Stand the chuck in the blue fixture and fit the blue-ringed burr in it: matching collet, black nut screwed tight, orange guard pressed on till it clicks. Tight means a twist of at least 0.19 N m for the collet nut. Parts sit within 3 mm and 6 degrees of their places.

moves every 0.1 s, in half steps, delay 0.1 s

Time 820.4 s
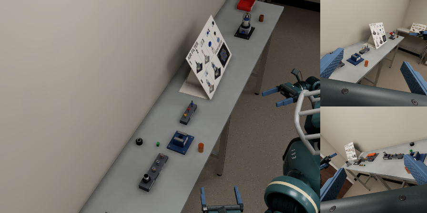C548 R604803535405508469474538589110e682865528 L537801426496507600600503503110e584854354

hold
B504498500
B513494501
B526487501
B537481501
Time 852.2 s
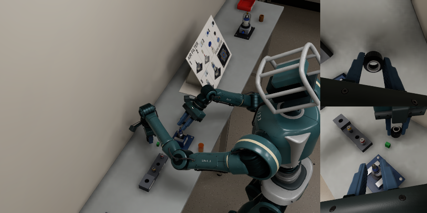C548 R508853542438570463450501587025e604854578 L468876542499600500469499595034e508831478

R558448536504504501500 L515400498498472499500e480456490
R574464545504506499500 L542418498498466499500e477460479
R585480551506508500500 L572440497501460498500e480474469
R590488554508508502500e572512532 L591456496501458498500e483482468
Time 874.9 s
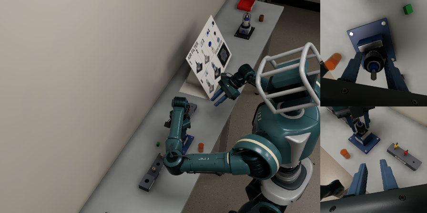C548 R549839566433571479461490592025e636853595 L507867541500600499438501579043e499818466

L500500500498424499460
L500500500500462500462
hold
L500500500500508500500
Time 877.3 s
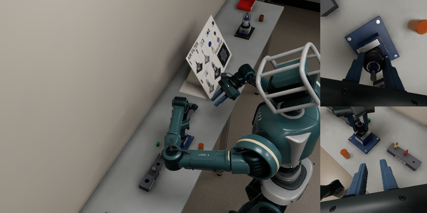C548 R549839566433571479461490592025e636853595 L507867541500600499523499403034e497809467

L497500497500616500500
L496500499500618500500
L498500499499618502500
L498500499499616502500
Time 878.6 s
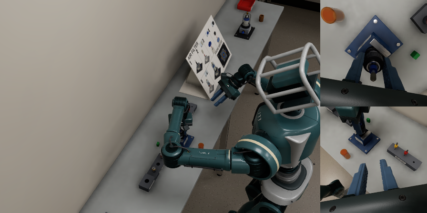C548 R549839566433571479461490592025e635853595 L507867541500600498400499495034e497805467

L500500500500496500500
L500500500500486500500
L500500500500452500500
L500500500500418500500
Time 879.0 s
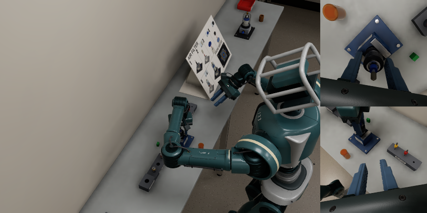C548 R549839566433571479461490592025e635853595 L507867541500600498401499485043e497805467

L500500500500402500500
L500500500500398500500
L500500500500398500500
L500500500500400500500
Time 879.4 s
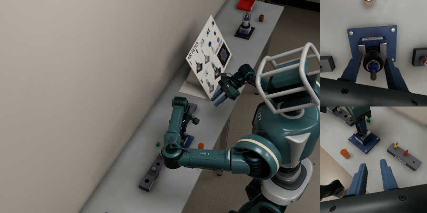C548 R549839566433571479461490592025e635853595 L507867541500600499437499423043e497807467

L500500500500398500500
L500502500500398500500
L498502499499398502500
L498500499499400502500
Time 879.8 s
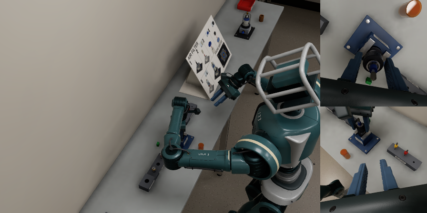C548 R549839566433571479461490592025e635853595 L506867541500600498518499402043e497808467

L500498500500400500500
L502500501500400500500
L500500500500398500500
L500500500500404500500
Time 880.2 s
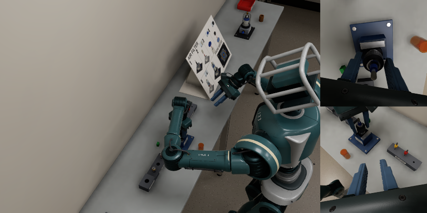C548 R549839566433571479461490592025e635853595 L507867541500600498575499434043e497810467

L500500500500436500500
L500500500500470500500
L500500500500490500500
hold
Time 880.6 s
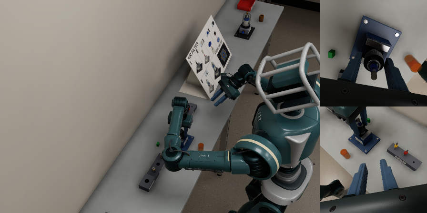C548 R549839566433571479461490592025e635853595 L507867541500600499595500469043e497811467

hold
L500500500500500500460
L500500500500500500460
L500500500500500500461
hold
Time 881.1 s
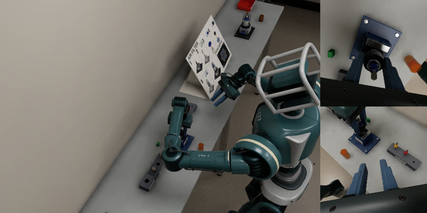C548 R549839566433571479461490592025e635853595 L507867541500600498595500470035e497811467

hold
hold
L500500500500544500500
L500500500500588500500
L500500500500602500500
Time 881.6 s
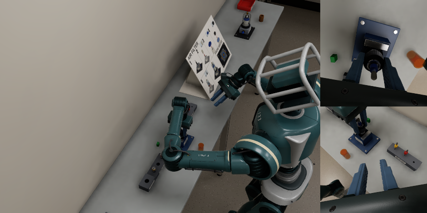C548 R549839566433571479461490592025e635853595 L507867541500600498581499441034e497810467

L500500500500604500500
L500500500500604500500
L502500501501602498500
L502500499501604498500
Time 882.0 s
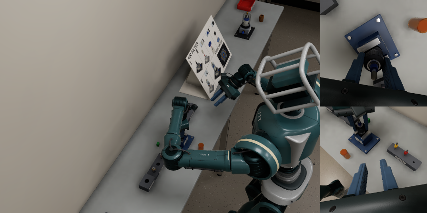C548 R549839566433571479461490592025e635853595 L506867541499600499525499403034e497809467

L502500499500604500500
L501500498500604500500
L501500498498602499500
L501500498498582499500
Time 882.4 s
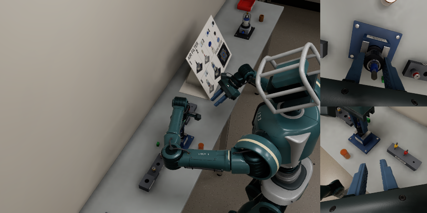C548 R549839566433571479461490592025e635853595 L507867541500600499449499414034e497808467

L501500498500562500500
L501500498500550500500
L499500498498544499500
L499500498498540499500
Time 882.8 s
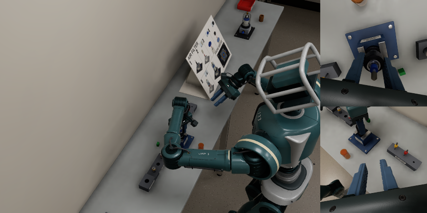C548 R549839566433571479461490592025e635853595 L507867541500600499416499446034e497807467

L498500499500536500500
L498500499500524500500
hold
hold
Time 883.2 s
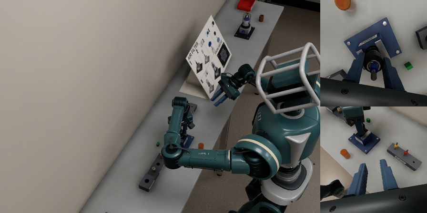C548 R549839566433571479461490592025e635853595 L507867541500600499407500464034e497807467

L498500499500502500514
hold
hold
hold
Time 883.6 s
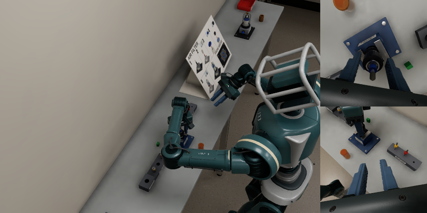C548 R549839566433571479461490592025e635853595 L507867541500600499406500465048e497807467

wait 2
R495504488500500500511 L500490500
R489512474498498499523 L500476500
R483522453496496499500 L500452500
R478532435494496498516 L501428498e497462497
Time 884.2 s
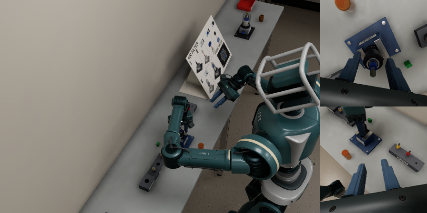C548 R548840563433571478460490591034e634854594 L507865541500600499406500465048e497806467

R473540423494496498500 L497414491502498501500e494454484
R472546420494496498500 L489412482507494498500
R473556423493496496500 L476428461516488494500
R475562432494498498500 L463448443525482493500
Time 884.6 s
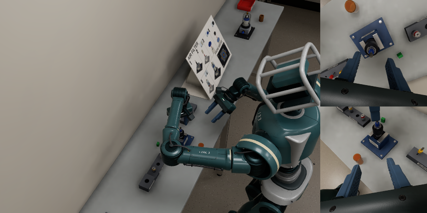C548 R542849548435571473457495590050e629860586 L505847539500600501407501463048e496797464

R479566439494498498500 L451464427531478493500
R482562449 L447470419536476492500
R486546462498498499500 L446470417536474490500
R492528477498498499500 L445470419534474490500
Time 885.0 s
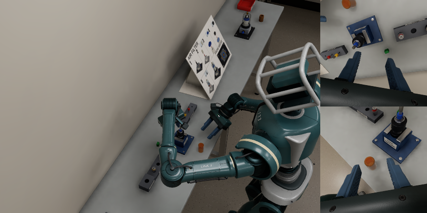C548 R537863534436571469456499590050e629865577 L495838524504597525414516451048e496798436

R497514491 L446470423534476490500
L450472429532478491500
L462480445525482495500
L475488465516488496500
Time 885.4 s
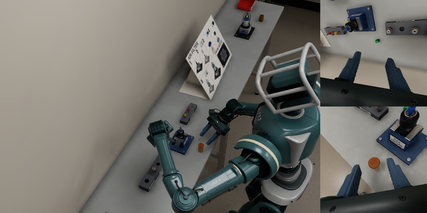C548 R536867531437571468455500589050e629866575 L483831505503585552428538442048e509799407

L488494484
hold
L500500500500500500500
hold
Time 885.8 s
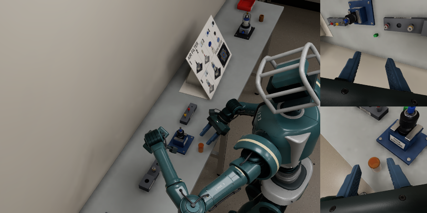C548 R536867531437571468455500589050e629866575 L480830502503583556430542442048e511798404

R500502500
R497510497
R492520493499500502500e507508485
R484532489
R479542487
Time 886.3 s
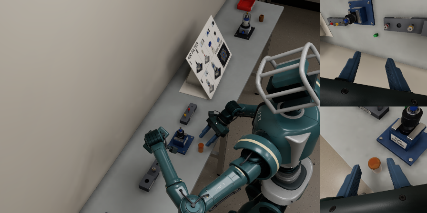C548 R535870530436570468455500589050e630867574 L481830502503583556430542442048e511798404

R478544489
R481536492
R491524495
R497514497
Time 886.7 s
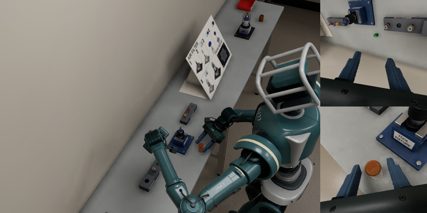C548 R530879528436570468455500589050e630868570 L480830502503583556430542442048e511798404

R500508500
hold
hold
R500500500500500500460
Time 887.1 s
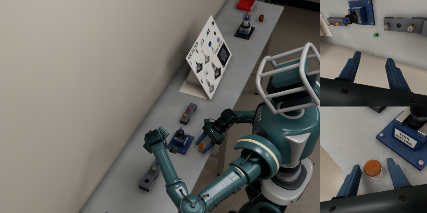C548 R530880527436570468455500589050e630868570 L481830502503583556430542442048e511798404

R500500500500500500460
R500500500500500500460
R500500500500500500464
hold
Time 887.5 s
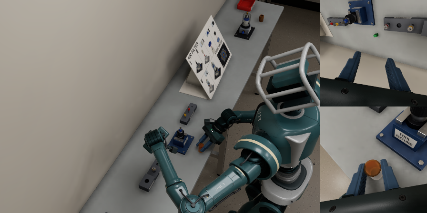C548 R530880527436570468455500589028e630868570 L481830502503583556430542442048e511798404

hold
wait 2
R500488500
R500474500
R500448500
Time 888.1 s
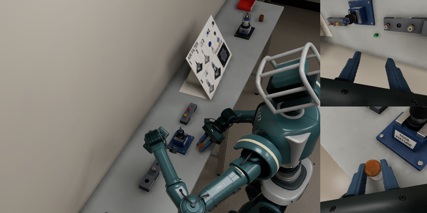C548 R530878527436570468455500589027e630868570 L481830502503583556430542442048e511798404

R500424500
R499408502
R498406506
R491416524500504500500e447476509
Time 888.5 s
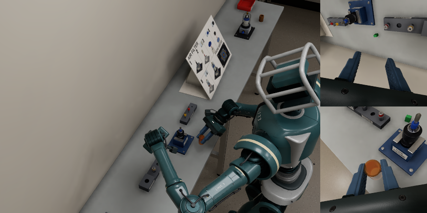C548 R530861528436570468455500589027e622866572 L481830502503583556430542442048e511798404

R480432544500508500500e457476512
R470444564500512500500
R467458574500512500500
R473470563500510500500
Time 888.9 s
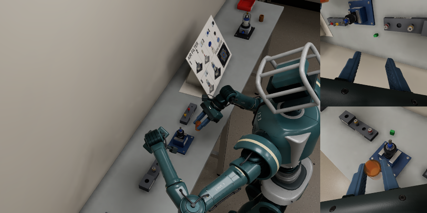C548 R524846541434570473462500593027e611858578 L480830502503583556430542442048e511798404

R481480542500508500500
R490490520
hold
hold
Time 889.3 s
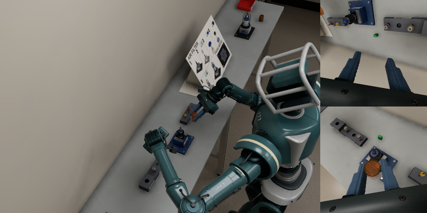C548 R522843547433570475465500594027e609856580 L480830502503583556430542442048e511798404

hold
R483502493
R463502485
R440502478
R428506474e452484471
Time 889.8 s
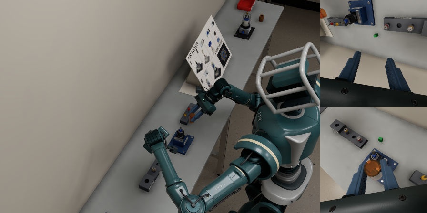C548 R518844545433570475465500594027e606855579 L481830502503583556430542442048e511798404

R444512479e464490473
R463520485503500497500
R480534492505500489500
R489542497507502483500
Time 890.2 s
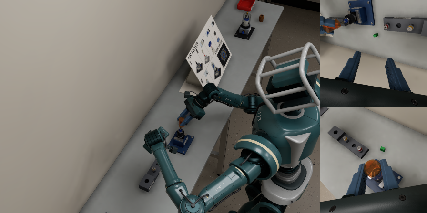C548 R506847541434571476465500594027e598852574 L480830502503583556430542442048e511798404

R492538498505502483500
R494528498504500487500
R498514499502500492500
hold
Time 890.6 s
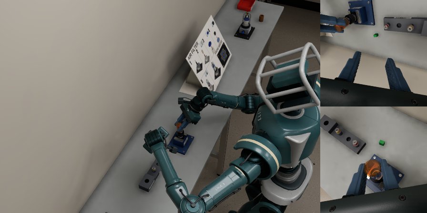C548 R504855540443579479466500594027e595850572 L480830502503583556430542442048e511798404

hold
R500500500
R500504500
R500508500501498498500
R500510500
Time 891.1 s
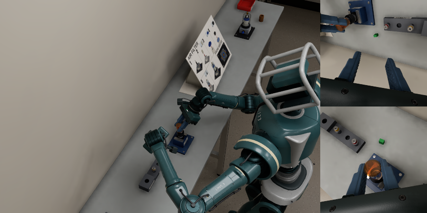C548 R504855540444580479466500594027e595850572 L481830502503583556430542442048e511798404

R500508500
R502508501
R500500500
hold
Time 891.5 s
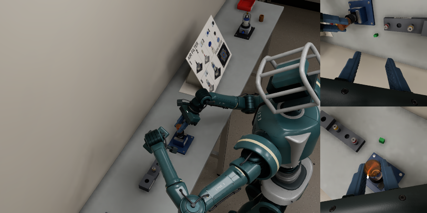C548 R504857540444580479465500594027e595850572 L481830502503583556430542442048e511798404

hold
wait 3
R502500501
R506500502
R509500505
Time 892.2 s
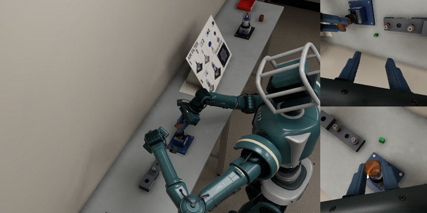C548 R504857540445581479465500594027e595850572 L480830502503583556430542442048e511798404

R509502505499500502500
R510504503499500504500
R508504502497500510500
R505504504493500515500
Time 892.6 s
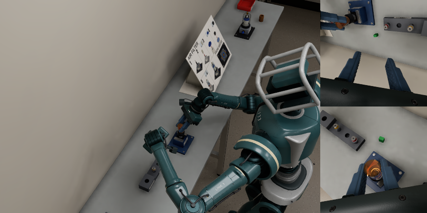C548 R506857541442578478465500594027e597852573 L480830502503583556430542442048e511798404

R503506503493500515500
R500506500497500511500
R498506499498500506500
hold
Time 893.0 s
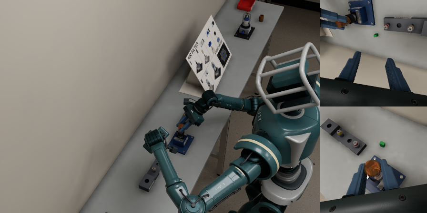C548 R506857541433570475465500594027e603856574 L481830502503583556430542442048e511798404

hold
R500510500
R500514500
R500520500
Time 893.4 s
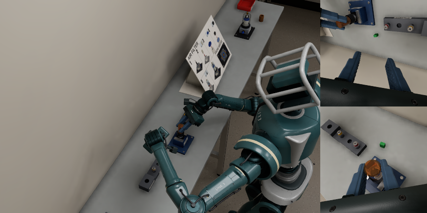C548 R505857541433570475465500594027e604856574 L481830502503583556430542442048e511798404

R499524502
hold
hold
R500516500
R500510500
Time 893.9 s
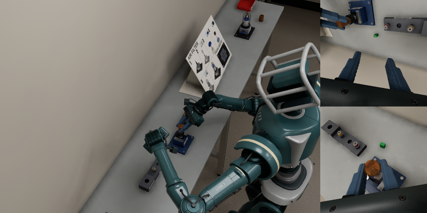C548 R505857541432569475465500594027e604857574 L481830502502583556430542442048e511798404

R500504500
R502498501501500498500
R502496501
hold
hold
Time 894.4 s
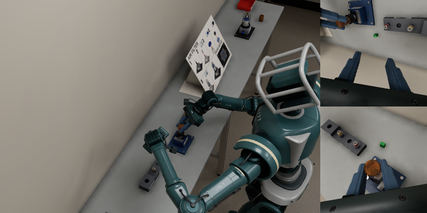C548 R505857541433570475465500594027e604856574 L480830502503583556430542442048e511798404

R500500500500500500500
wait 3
R502500501500500500514
hold
hold
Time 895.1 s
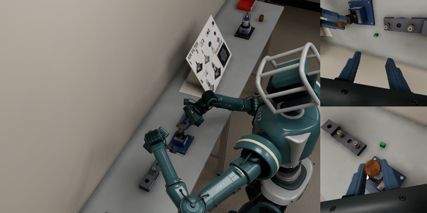C548 R505857541433570475465500594032e604856574 L480830502503583556430542442048e511798404

hold
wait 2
R502494501
R504484501
R511470505
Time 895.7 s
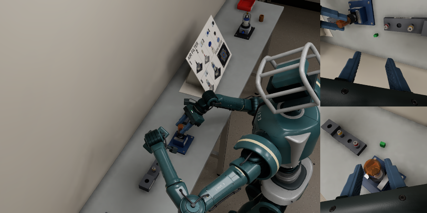C548 R506856541433570475465500594041e603856574 L481830502503583556430542442048e511798404

R520456508
R532446512
R543442517
R558454524
